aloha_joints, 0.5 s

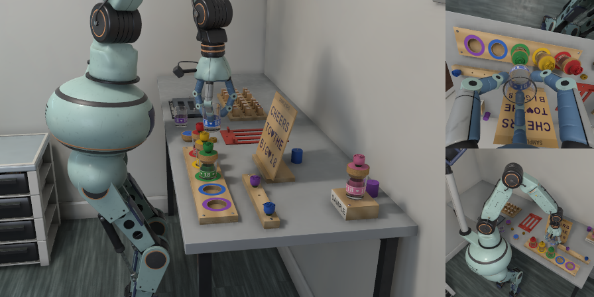R joints 57 21 118 10 37 -134, 224 -358 196, 1 0 -100, 35 94 0, 40, tips 0 -30 146, 27 14 146, -21 13 145. Torso joints 290. Base. Camera 41 -1601 594, 15 92 -37, 99 -16 1
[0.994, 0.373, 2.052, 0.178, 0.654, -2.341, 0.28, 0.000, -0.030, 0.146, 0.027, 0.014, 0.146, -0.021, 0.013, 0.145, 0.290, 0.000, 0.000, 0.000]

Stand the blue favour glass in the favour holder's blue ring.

[1.095, 0.631, 1.843, 0.192, 0.617, -2.476, 0.18, 0.001, -0.013, 0.139, 0.009, -0.002, 0.136, -0.009, 0.004, 0.140, 0.290, 0.000, 0.000, 0.000]
